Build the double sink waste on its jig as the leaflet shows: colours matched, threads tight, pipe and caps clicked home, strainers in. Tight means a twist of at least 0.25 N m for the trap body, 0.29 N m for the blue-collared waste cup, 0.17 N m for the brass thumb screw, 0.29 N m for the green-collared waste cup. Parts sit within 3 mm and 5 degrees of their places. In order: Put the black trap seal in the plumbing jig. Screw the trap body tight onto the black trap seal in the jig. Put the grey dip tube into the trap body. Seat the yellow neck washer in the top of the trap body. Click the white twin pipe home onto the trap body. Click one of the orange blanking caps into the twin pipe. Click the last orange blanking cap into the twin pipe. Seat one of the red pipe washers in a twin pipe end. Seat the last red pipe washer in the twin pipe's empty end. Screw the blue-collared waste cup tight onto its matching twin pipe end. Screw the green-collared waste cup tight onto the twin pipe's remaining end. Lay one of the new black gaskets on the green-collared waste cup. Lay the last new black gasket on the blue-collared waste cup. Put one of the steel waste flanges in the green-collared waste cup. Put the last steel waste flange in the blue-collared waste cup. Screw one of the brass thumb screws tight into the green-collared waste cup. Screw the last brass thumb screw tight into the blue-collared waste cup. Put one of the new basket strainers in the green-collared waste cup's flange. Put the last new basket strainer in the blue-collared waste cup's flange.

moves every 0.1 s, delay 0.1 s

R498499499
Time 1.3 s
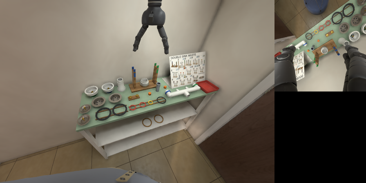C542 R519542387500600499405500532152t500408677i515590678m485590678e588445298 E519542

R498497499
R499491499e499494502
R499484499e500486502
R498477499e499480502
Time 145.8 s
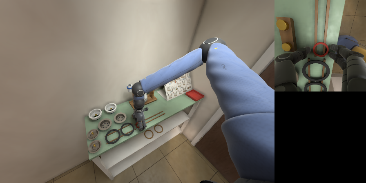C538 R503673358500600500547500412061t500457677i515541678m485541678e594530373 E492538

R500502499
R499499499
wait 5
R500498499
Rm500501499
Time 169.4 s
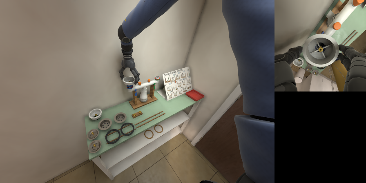C538 R483598414500600500596499474110t500433676i515565678m485566678e551455339 E492538

R500499498500453500500e501503503
R500499498500453500500e500503503
R499499497500453500500e500503503
R499498497500453500500e500502503
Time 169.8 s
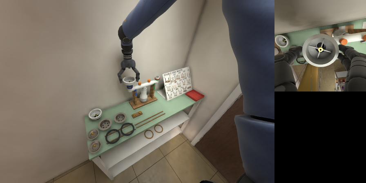C538 R483599414500600500590500544110t500433676i515565678m485566678e552455338 E492538

R499498498500460500500e500503503
R499499499501479500500
hold
R499499498500500500500
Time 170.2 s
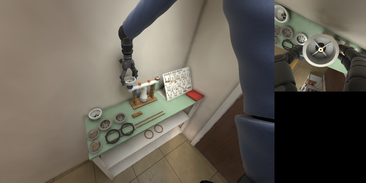C538 R483599414500600500561500579110t500433676i515565678m485566678e552455338 E492538

R499498498
hold
Rt500506500i500494500m500495500
R499499499500500499500e502507507
R499499499500501499500i500494500m500495500e504509509
Ri500499500m500495500e505509509
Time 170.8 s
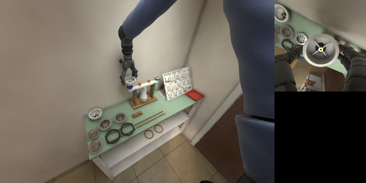C538 R483599414500600500562500579102t500437676i515561678m485562678e553456340 E492538

Rt500497500m500495500e506508508
Rm500499500e506509508
R499498498500507500500t500502501i500496501m500498501
R499498498500522500500t500508501i500493501m500495501
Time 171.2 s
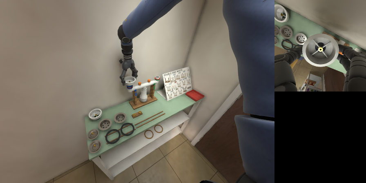C538 R483599414500600500563500578102t500435676i515561678m485560678e556459342 E492538

R499498499500536500500t500511500i500490500m500492500
R498499500500546500500t500509500i500491500m500492500
R498499500500551500500t500510500i500490500m500491500
R499498500500552500500m500492500
